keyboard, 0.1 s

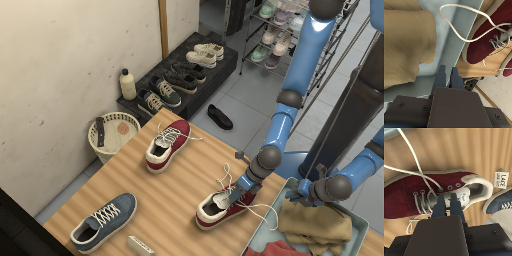R 174 1113 507, -42 88 -21, -64 -45 -63, 13. L 380 1118 511, -39 88 27, -79 -47 40, 12. Base. Camera 2039, 1 81 59, 100 -2 0

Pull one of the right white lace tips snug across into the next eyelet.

R> a3 f4 s1
